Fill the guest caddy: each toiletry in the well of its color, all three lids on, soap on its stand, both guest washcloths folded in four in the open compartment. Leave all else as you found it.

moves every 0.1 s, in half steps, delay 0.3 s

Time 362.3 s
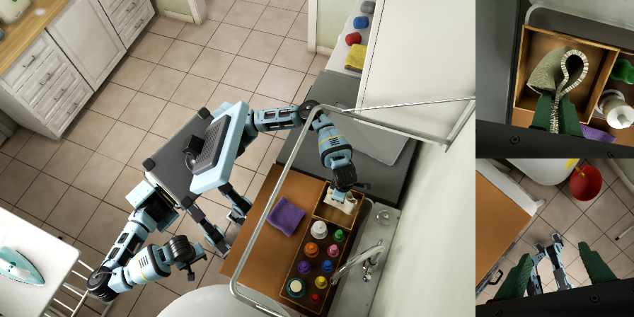C561 R400867333500600500412500452066e328827307 L545869394502600504455505411011e522823465

hold
L502490504500502500500
L503476508498506502500
L505460513496510504500e496482516
L508452517496512504500
L513456524496516502500
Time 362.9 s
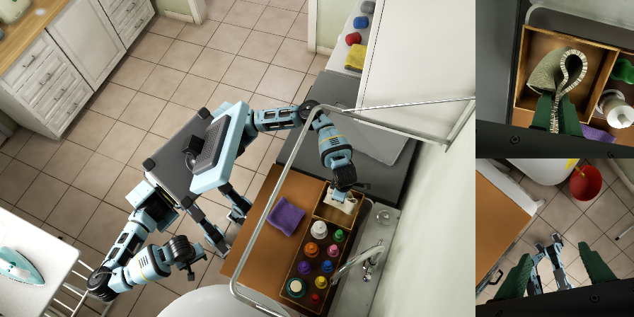C561 R400867333500600500412500452066e328827307 L545868394502600504455505411011e522823465

L517472526498520502500
L521482529500526502500
L523492531500528500500
L522498533500528500500
L522502535500530500500
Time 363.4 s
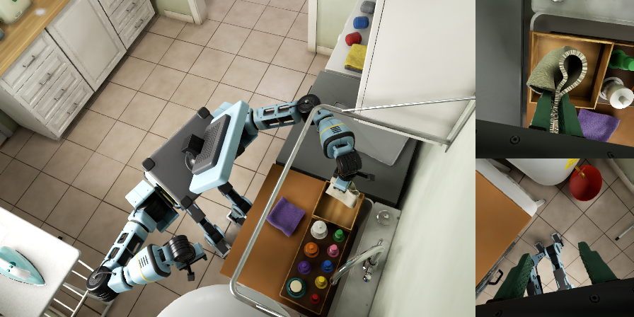C561 R399867333500600500412500452066e328826307 L548858399500600500444500417011e522819470

L524502535500530500500
L524502533500530500500
L524502533500530500500e499500522
L524502535500530498500
L524500535500530498500
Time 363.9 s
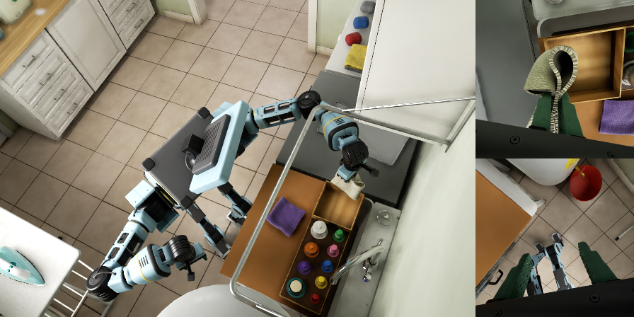C561 R400867333501600500412501452066e328826307 L554857408499600500424499435011e522821476

L524504535502530500500
L524506533502530500500
L525508531500530500500
L523508531500528500500
L521510529500528500500
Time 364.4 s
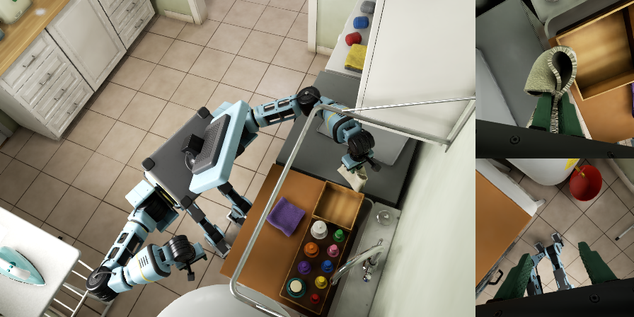C561 R399867333501600500412501452066e328826307 L560857417500600500410500456011e523822482

L517512524500528500500
L518514522500526500500
L518514520500526500500
L518516522500526500500
L516518522500526498504
